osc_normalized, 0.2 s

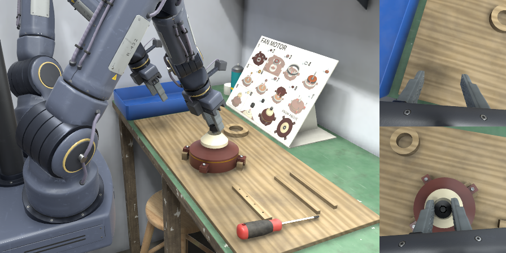R 491 1 130, 45 12 -88, 27 -96 0, 26. L 435 292 135, 47 7 -88, 14 -99 0, 58. Base. Camera 9 -875 568, 38 83 -41, 91 -42 0

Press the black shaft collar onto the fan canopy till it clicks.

[0.001, 0.001, -0.043, 0.000, 0.000, 0.000, 1.00, 0.000, 0.000, 0.000, 0.000, 0.000, 0.000, -0.06, 0.000, 0.000, 0.000]
